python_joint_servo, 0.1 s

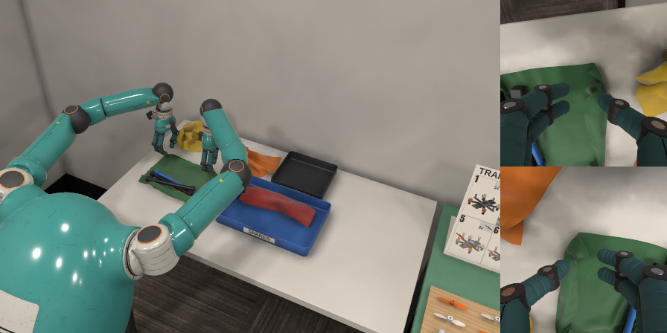R joints 121 45 -70 66 93 -98 -140, 633 -108 62, 0 0 -100, -99 -14 0, 31, tips 0 -24 146, 12 23 147, -12 23 147. L joints 123 41 -72 60 -87 97 36, 642 85 63, 0 0 -100, 98 -19 0, 30, tips 0 24 146, 12 -23 147, -12 -23 147. Torso joints 319. Base. Camera -546 -745 1163, 71 29 -64, 42 -91 5
right.servo_j([2.119, 0.786, -1.228, 1.145, 1.614, -1.711, -2.442])
right.gripper.move(0.031)
right.move_thumb(0.000, -0.024, 0.146)
right.move_index(0.012, 0.023, 0.147)
right.move_middle(-0.012, 0.023, 0.147)
left.servo_j([2.150, 0.709, -1.250, 1.042, -1.522, 1.701, 0.629])
left.gripper.move(0.030)
left.move_thumb(0.000, 0.024, 0.146)
left.move_index(0.012, -0.023, 0.147)
left.move_middle(-0.012, -0.023, 0.147)
torso.move(0.319)
base.move(0.000, 0.000, 0.000)

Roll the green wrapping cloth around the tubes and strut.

right.servo_j([2.110, 0.841, -1.209, 1.274, 1.631, -1.726, -2.322])
right.move_thumb(0.000, -0.025, 0.146)
right.move_middle(-0.012, 0.023, 0.146)
left.servo_j([2.143, 0.774, -1.234, 1.180, -1.503, 1.714, 0.740])
